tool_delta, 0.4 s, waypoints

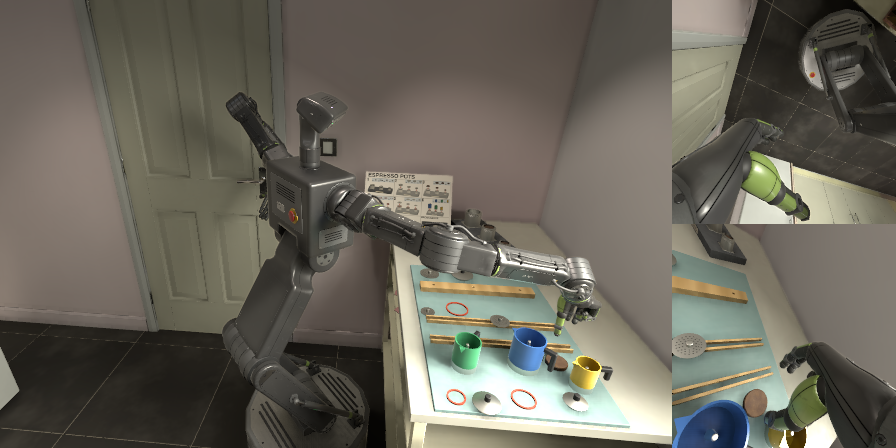R 602 646 806, 0 100 0, 78 0 63, 66, tips 15 6 125, 24 87 126, 6 87 125, -10 41 66, -21 39 60. L -287 625 1497, -51 29 -81, -3 -95 -32, 96, tips 15 12 123, 21 -106 124, 4 -106 125, -13 -107 122, -28 -104 102. Base. Camera 785, 1 42 91, 100 -2 0

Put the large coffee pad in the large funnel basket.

R494494502500501500501t500500500i500500500m500500500r500500499l500500500 L503505506501500500500 B500500500
